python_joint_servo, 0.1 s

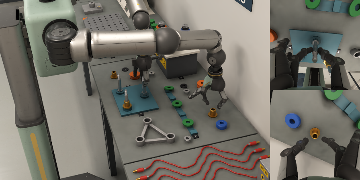R joints 91 16 -117 53 -68 16 2, 670 -198 65, 0 0 -100, -62 78 0, 37, tips 0 -28 145, 23 102 129, 0 27 147, -23 102 130. L joints 101 12 -117 111 -65 2 -83, 422 33 94, -1 2 -100, 1 -100 -2, 10, tips 0 16 145, 23 -77 145, 0 -12 146, -23 -77 145. Torso joints 803. Base. Camera 45 -1434 1067, 18 81 -56, 96 -26 -6
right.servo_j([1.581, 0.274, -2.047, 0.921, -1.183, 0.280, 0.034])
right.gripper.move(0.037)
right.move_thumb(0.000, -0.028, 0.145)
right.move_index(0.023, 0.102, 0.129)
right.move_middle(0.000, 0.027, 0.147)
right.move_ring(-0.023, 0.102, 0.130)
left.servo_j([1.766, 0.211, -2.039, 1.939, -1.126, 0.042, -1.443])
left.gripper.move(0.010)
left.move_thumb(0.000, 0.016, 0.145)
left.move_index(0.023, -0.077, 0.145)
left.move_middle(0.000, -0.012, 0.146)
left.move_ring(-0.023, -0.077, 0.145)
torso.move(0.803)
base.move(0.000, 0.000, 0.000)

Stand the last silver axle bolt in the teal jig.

right.servo_j([1.581, 0.274, -2.047, 0.922, -1.183, 0.280, 0.035])
right.gripper.move(0.038)
right.move_middle(0.000, 0.028, 0.147)
left.servo_j([1.761, 0.208, -2.042, 1.935, -1.124, 0.036, -1.443])
left.gripper.move(0.000)
left.move_thumb(0.000, 0.005, 0.140)
left.move_middle(0.000, 0.005, 0.139)
